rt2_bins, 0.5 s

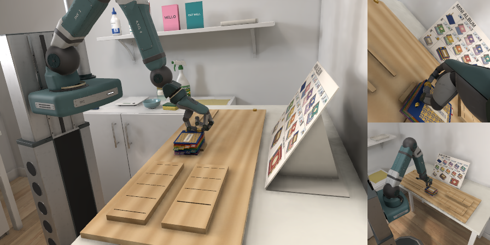R 499 172 57, 0 -1 -100, 94 34 0, 5, tips 18 32 106, 18 60 108, 6 45 63. Base. Camera 992 -650 414, -53 79 -31, 84 53 -9

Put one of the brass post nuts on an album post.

0 127 133 128 129 130 130 230 128 122 131 127 136 130 128 128 127 128 128 128
